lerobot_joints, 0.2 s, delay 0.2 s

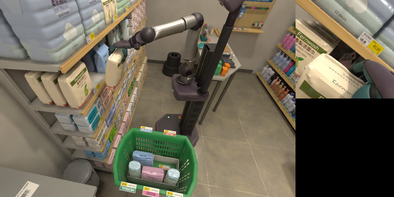R joints -8 3 23 91 128 -44 -118, 564 181 1282, 40 -4 -92, 91 -11 40, 57, tips 17 8 124, 21 79 125, 3 81 125, -12 76 122, -28 78 109. Torso joints 684. Base. Camera 381 964 1702, -1 -72 -69, -100 0 2
{"j1.pos": -8.1, "j2.pos": 2.8, "j3.pos": 23.4, "j4.pos": 91.1, "j5.pos": 128.4, "j6.pos": -44.1, "j7.pos": -117.8, "grip.pos": 59, "thumb_x.pos": 16.7, "thumb_y.pos": 8.1, "thumb_z.pos": 124.5, "index_x.pos": 21.0, "index_y.pos": 78.9, "index_z.pos": 125.5, "middle_x.pos": 3.4, "middle_y.pos": 81.0, "middle_z.pos": 125.4, "ring_x.pos": -12.3, "ring_y.pos": 75.9, "ring_z.pos": 122.3, "little_x.pos": -28.0, "little_y.pos": 77.6, "little_z.pos": 108.7, "t1.pos": 684.1, "forward.pos": 0.0, "left.pos": 0.0, "turn_left.pos": 0.0}

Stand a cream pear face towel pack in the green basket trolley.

{"j1.pos": -14.0, "j2.pos": 1.2, "j3.pos": 27.8, "j4.pos": 108.0, "j5.pos": 101.9, "j6.pos": -31.6, "j7.pos": -89.9, "grip.pos": 43, "thumb_x.pos": 15.6, "thumb_y.pos": 24.1, "thumb_z.pos": 123.1, "index_x.pos": 21.0, "index_y.pos": 73.9, "index_z.pos": 125.0, "middle_x.pos": 4.4, "middle_y.pos": 77.5, "middle_z.pos": 124.9, "ring_x.pos": -12.5, "ring_y.pos": 74.5, "ring_z.pos": 121.9, "little_x.pos": -27.7, "little_y.pos": 76.3, "little_z.pos": 108.7, "t1.pos": 684.2, "forward.pos": 0.0, "left.pos": 0.0, "turn_left.pos": 0.0}
